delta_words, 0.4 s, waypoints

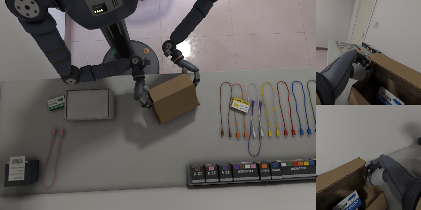R -18 854 127, 67 41 -62, -52 -35 -78, 7, tips 15 39 124, 22 65 128, 4 56 125, -12 52 121, -27 54 109. L 174 853 219, 8 41 -91, -93 35 7, 7, tips 16 -40 123, 21 -67 127, 4 -57 125, -12 -53 121, -28 -55 109. Base. Camera 1778, 1 99 14, 100 -1 0

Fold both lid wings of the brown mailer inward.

R left 4 up 3 near 1 tipnear 1 ccw 3 tipleft 1 open 22t500486501i498505497m500512501r500516500l500516500 L right 3 up 4 away 3 cw 3 tipright 1 open 22t498515501i499498498m500488500r500485501l500485500 B500500500
